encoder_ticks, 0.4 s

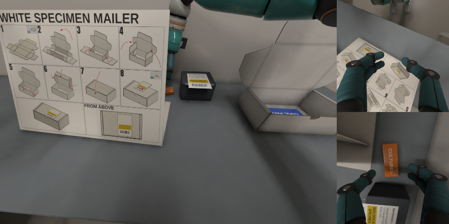R joints 73 31 -44 62 67 -86 44, 602 -110 839, 6 21 -98, 99 -13 3, 71, tips 0 -47 145, 12 41 146, -12 41 146. L joints 29 69 -7 132 90 -91 -36, 341 244 936, 7 -34 -94, 3 94 -34, 37, tips 0 28 145, 12 -27 147, -12 -26 146. Torso joints 467. Base. Head -14 42. Camera 189 -20 1023, 72 -18 -67, -24 -97 0
2876,2401,1547,2755,2814,1074,2548,71,0,-47,145,12,41,146,-12,41,146,2375,2837,1970,3551,3069,1011,1635,37,0,28,145,12,-27,147,-12,-26,146,467,0,0,2048,1890,2525

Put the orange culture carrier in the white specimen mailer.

2860,2389,1541,2737,2800,1103,2534,70,0,-44,146,12,43,147,-12,43,147,2374,2837,1971,3550,3069,1012,1634,37,0,28,145,12,-27,147,-12,-26,147,467,0,0,2048,1890,2525
